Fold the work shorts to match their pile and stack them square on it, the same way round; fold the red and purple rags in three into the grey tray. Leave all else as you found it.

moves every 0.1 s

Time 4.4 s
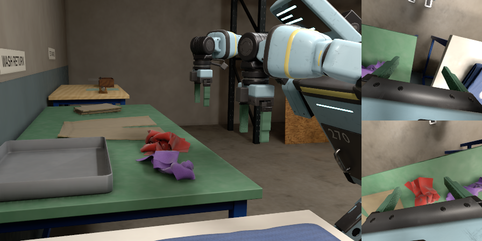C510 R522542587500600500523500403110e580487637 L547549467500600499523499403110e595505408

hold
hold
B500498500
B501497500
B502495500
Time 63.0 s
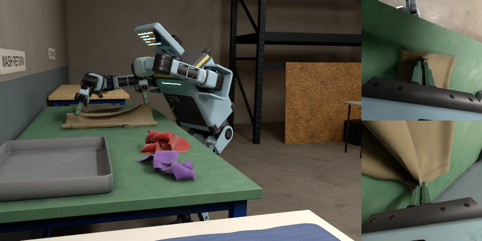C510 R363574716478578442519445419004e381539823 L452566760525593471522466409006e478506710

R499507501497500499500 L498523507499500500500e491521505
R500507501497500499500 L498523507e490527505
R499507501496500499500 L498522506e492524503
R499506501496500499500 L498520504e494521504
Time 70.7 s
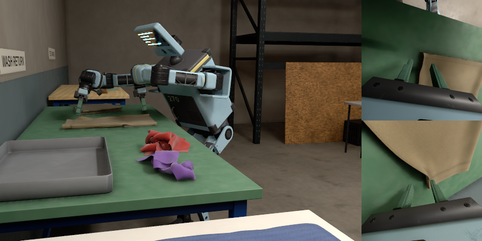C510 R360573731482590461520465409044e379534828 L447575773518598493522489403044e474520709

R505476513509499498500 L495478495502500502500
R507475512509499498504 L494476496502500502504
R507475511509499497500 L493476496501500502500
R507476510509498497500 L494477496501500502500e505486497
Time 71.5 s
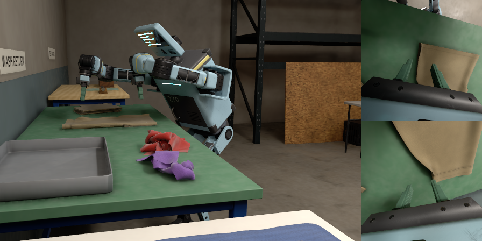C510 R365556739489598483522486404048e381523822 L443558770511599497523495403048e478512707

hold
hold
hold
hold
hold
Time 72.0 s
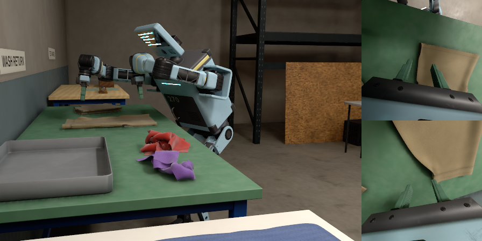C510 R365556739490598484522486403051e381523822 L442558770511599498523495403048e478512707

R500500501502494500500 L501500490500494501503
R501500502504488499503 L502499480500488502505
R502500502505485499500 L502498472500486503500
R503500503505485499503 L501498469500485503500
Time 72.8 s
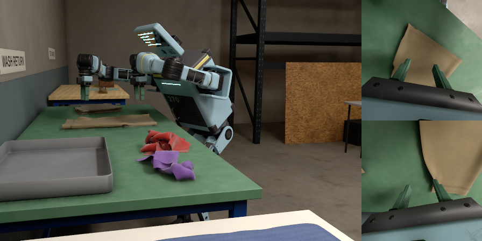C510 R368556742497600493558496419058e382522819 L443557746504600500558498418057e491513690

R508500504505486499500e502495497 L498499463499485502500e522497482
R509499504505486499500 L497499466499485502503
R510500503504485499500 L495500469500485502500
R510500502503484499503 L494500470500485502500
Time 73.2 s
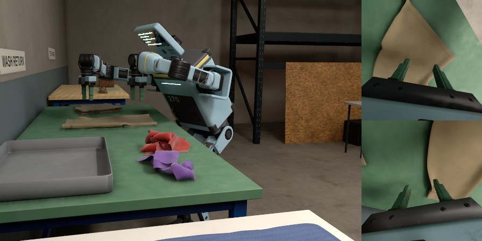C510 R372556743499600499574500433061e382521817 L441557731501600500575500433060e499513683

R513501503502483499500 L492501470500484501500
R517502504501483500500 L490502470500483500500
R521503505500483500500 L488503470499483500500
R523504505500483500500 L486503470499483500503
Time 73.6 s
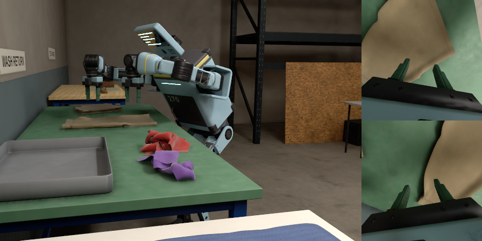C510 R378557744499600500588501452061e382522819 L437558720500600500587500451060e502514680

R525504505500483499500 L484505471500483500500
R527505505500483499503e499500504 L483506471500483500500
R527507505500483500500 L483507473500483500500
R527507505500483500500 L483507476500483501500
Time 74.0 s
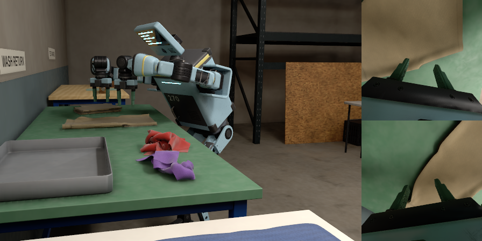C510 R391559747499600500598501479064e381523821 L429560706500600500598500478063e502515680

R526508505500483499500 L484509479500483500500
R524508504500483499500 L486508481500483500503
R520510503500484500500 L488510486499484500500
R518512502500485500500 L490512490499485500500
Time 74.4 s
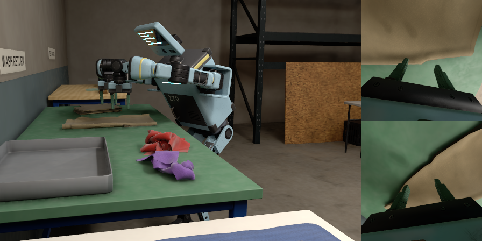C510 R401563748500600499600500503064e381526821 L424565699501600500600499503066e499517682

R516519502500487500500 L491518493500487500500
R514526501500488500500 L493523494500488501500
R512527500500489500500 L494524495500489501500
R509523500500490500500 L496520497500490500500
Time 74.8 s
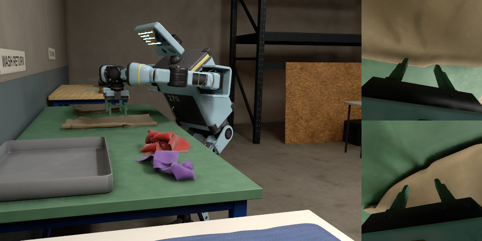C510 R406573749500600500598500521064e381531821 L421574697500600500598500521066e497521683

R505514500500494500500 L498512499500494500500
hold
hold
hold
hold
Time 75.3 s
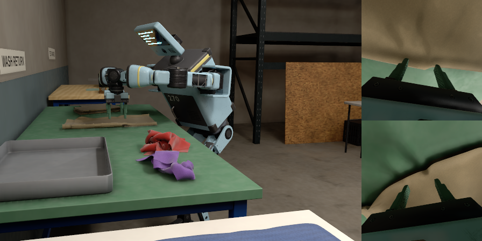C510 R407576749500600500597500524064e381533820 L421576697500600500597500524066e497523683

hold
R500502500 L500503500
R500505500 L499506501500499500500
R499507501 L499508502
R499507501 L499508502
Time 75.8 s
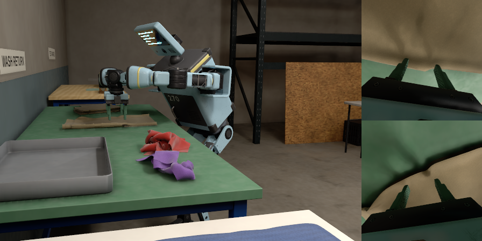C510 R407577749500600500597500524064e381534821 L420577697500600500597500525066e496524683

R500507501e499500501 L499508502
R500506500 L499508501e500501500
R500503500501499499500
L500500500
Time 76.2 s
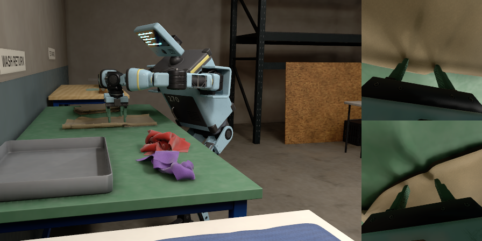C510 R407580749500600500597500525064e381534821 L420581697500600500597500525066e496525683

R500500500500500500500
R500500500
hold
hold
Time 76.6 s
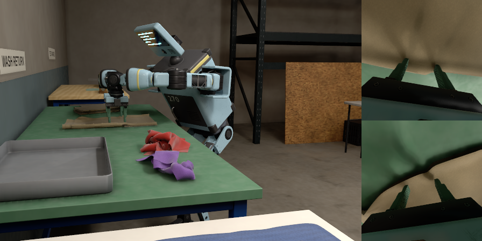C510 R407580749500600500597500525064e381534821 L420581697500600500597500525066e496525683

R500502500 L500501500
R500503500 L500503500
R500504500 L500504500
R500504500 L500504500
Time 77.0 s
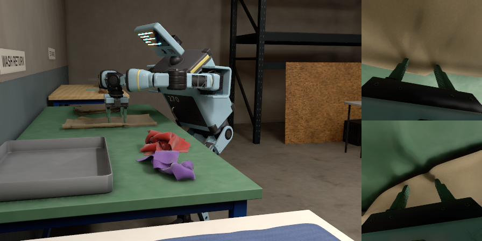C510 R407581749500600500597500524064e381535821 L420582697500600500597500525066e496525683

R500504500 L500504500
R500503500 L500504500
R500503500 L500504500
R500504500 L500504500
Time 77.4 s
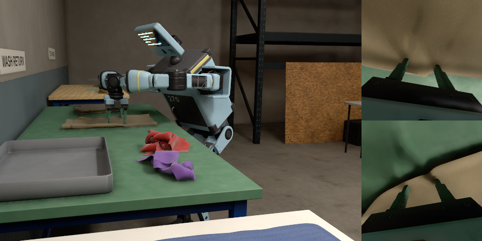C510 R407583749500600500597500524064e381536821 L420583697500600500597500525066e496526683

R500504500 L500504500
R500504500 L500504500
R500504500 L500504500
R500504500 L500504500
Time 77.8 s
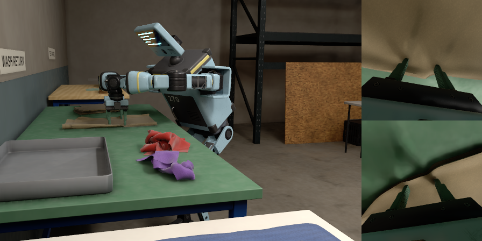C510 R407584749500600500597500524064e381536821 L420585697500600500597500525066e496527683

R500504500 L500504500
L500505500
hold
R500504500500500500495 L500504500500500500493
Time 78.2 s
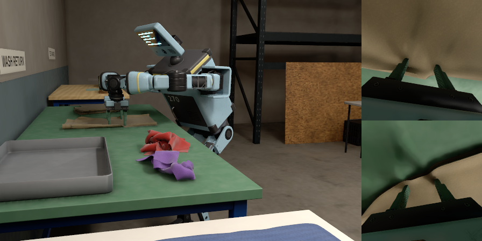C510 R407584749500600500597500524064e381536821 L420585697500600500597500525066e496527683

hold
hold
hold
R500504501501500500493 L500504499500500500493
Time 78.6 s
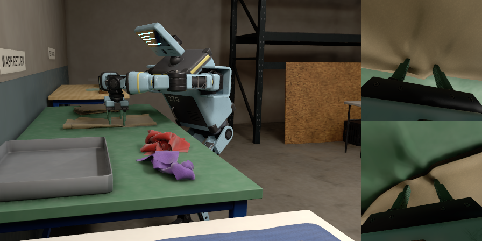C510 R407584749500600500597500525054e381536821 L420585698500600500597500525054e496527683

hold
R499504500
hold
R499504500500500500493 L500504499500500499493
hold
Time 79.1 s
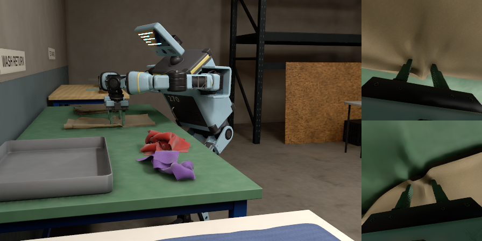C510 R407584749500600500597500525047e381536821 L420585697500600500597500525047e496527683

R500504501 L500504500500500500500
hold
R500504500501500500493 L500504500500500500492
hold
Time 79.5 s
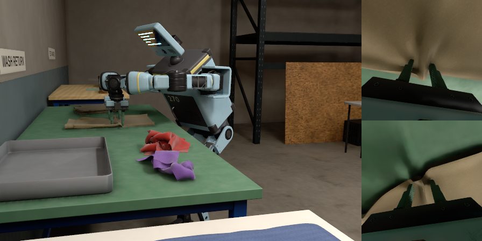C510 R407584749500600500597500525040e381536821 L420585698500600500597500525040e496527683

hold
hold
R499504501500500500492 L500505499500500500493
hold
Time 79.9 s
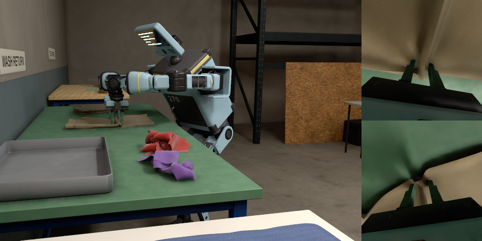C510 R407584749500600500597500525033e381536821 L420585698500600500597501525034e496527683

R499504500501500499493 L500504499500500499493
hold
R500504500501500500492 L500505499500500500492
hold
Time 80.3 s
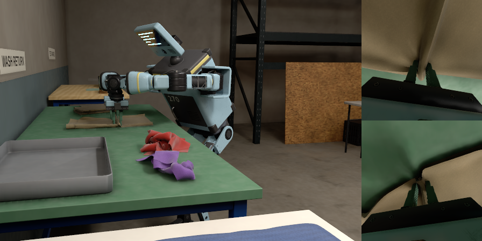C510 R407584749500600500597500524020e381536821 L420585697500600500597500525021e496527683

hold
L500504500
R500504501500500500493 L500504500500500499492
hold
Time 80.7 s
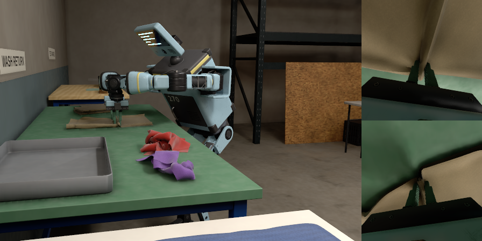C510 R407584749499600500597501525015e381536821 L420585698500600500597500525015e496527683

R500505501501500499492 L500504499500500500493
R500504501501500499500
R500504500501500499494 L500504499500500500495
R500505501501500500494 L500505499500500500495
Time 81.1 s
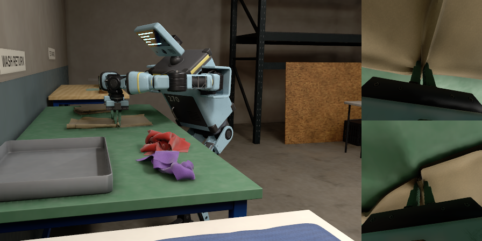C510 R407584749500600500597500524012e381536821 L420585698500600500597500525007e496527683

R500505501501500500494
L499504499
R500504501
hold
hold
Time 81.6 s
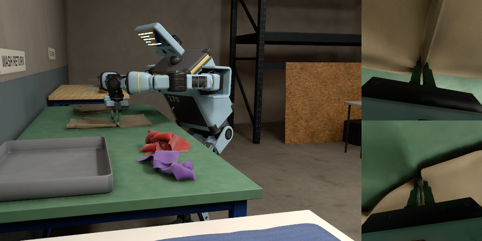C510 R407584749499600500597501524011e381536821 L420585698500600500597500525007e496527683

hold
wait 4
R500497501500500500500 L500497499
R500490501 L500490499500500501500
R501483500500500501500 L500481499
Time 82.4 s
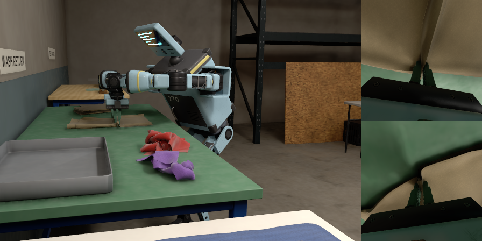C510 R407581749499600500597501524009e381535821 L420583697499600500597501525007e496526683

R501478500 L500476500499500502500
R500474500500500502500 L500473500
R500473500500500502500 L500473500499500502500
R500473500500500503500 L499473500499500503500
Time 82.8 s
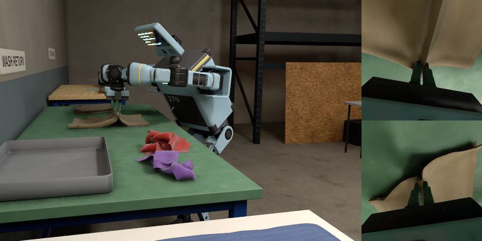C510 R407570749496600499597504525009e381530820 L420571697496600498597504525007e497521682

R500474500499500504500e501482498 L499473500499500504500
R499473500498499507500e501475501 L500473500499499507500
R499473500497499510500e503468500 L500473500498499509500
R499472500497499511500e505466500 L500473500497499510500
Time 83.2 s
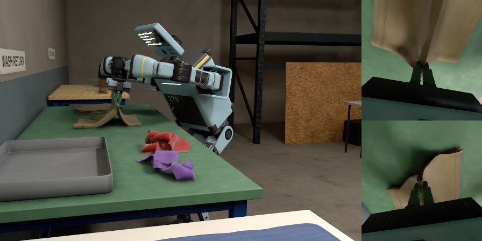C510 R407558749485599496595516525009e382520820 L420560697485599496595515525007e501516680

R498472500497499511500e506468500 L499472499497499511500
R497472499497499511500e506473500 L499472499497499511500
R497473499497499510500e505484497 L499472499497499511500
R497473499498499510500 L499473500497499511500
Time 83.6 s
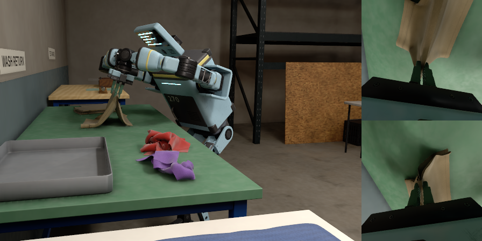C510 R406546749470595491592531526009e384509819 L419548697469595491591532526007e507511678

R496473499497499511500 L499473500497499511500
R496474499497499512500 L499475499497499511500
R496475499497499511500 L499475499497499510500
R495476499497498510500 L498476499497497510500
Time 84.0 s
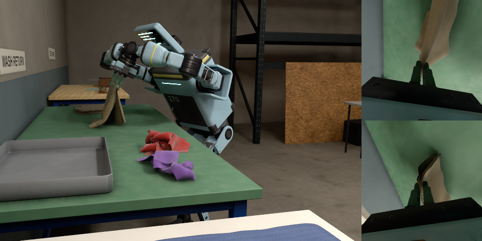C510 R404536748455588487585547525009e386503818 L419537697455588487585547526007e512507676

R492477498497496510500 L497477500496496510500
R490477497496495509500 L497477500496495509500
R489477496496495509500 L497477499496494509500
R487477495496495510500 L497478498496494509500e506488502
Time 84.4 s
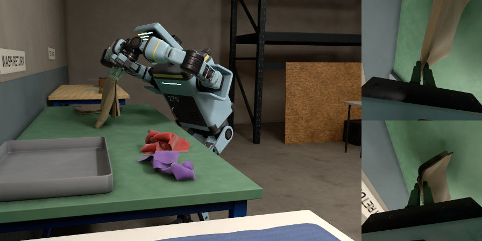C510 R400526747445581479576559528009e387499820 L417527697445581478575559529007e514504677

R486478495496494510500 L497479498496495510500
R485480495496494509500e501492511 L497480498496495510500
R485483494496495509500 L496483499496494509500
R485486493496495509500 L496486498497494508500
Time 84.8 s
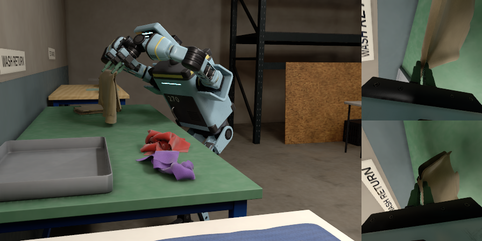C510 R394518745438572471566569530009e388496824 L416520696437572470565569530007e516500677

R485489493497494508500 L496488498497494508500
R484490490497493507500 L497490496496493507500
R484491487496493506500 L497491494496492505500
R483492483496492505500 L497492492497492505500
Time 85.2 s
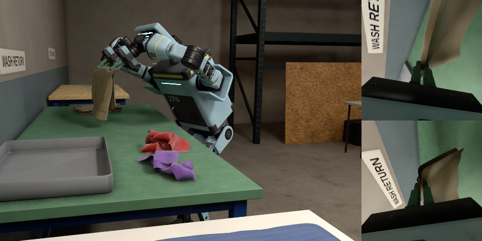C510 R386514739434564460554577533009e387497827 L414515694435563459554577533007e515498679

R483492481497492505500 L497492490497492505500
R483493479497492505500 L497493489496492504500
R484494478497492505500 L498494488496492504500
R485495479496492504500e498505500 L498495489497492505500
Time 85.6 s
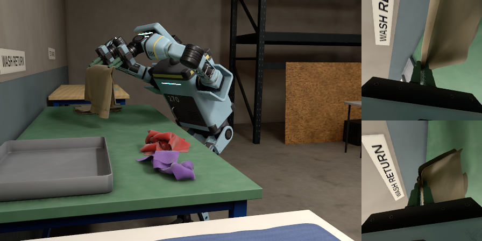C510 R379511730436557449545582536009e386500827 L413513689436557448545582535007e514496680

R487496480496492504500e498504501 L499496489497492505500
R490496483496492505500 L499497491497492504500
R492498487497492505500 L499497493497492504500
R495500493498495503500 L500498496498495503500
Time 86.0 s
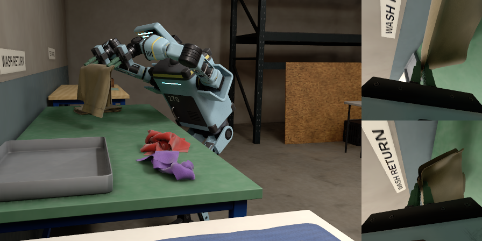C510 R375510724439551440536586536009e385502827 L412511686439551439536586536007e512496681

hold
hold
L501500500
R500499501
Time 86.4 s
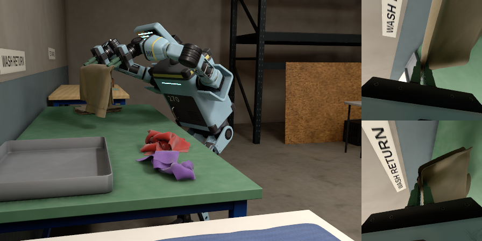C510 R375510723439551439535586536009e384502827 L412511686439551439535586536007e512496681

L500500500
hold
hold
hold
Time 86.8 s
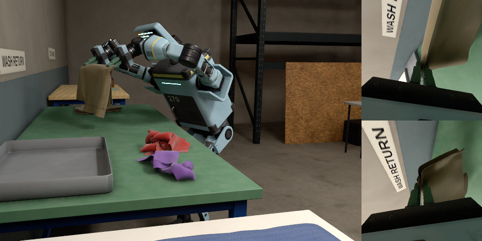C510 R375510723439551439535586536009e384502827 L412511686439551439535586536007e512496681

hold
hold
hold
B499498499
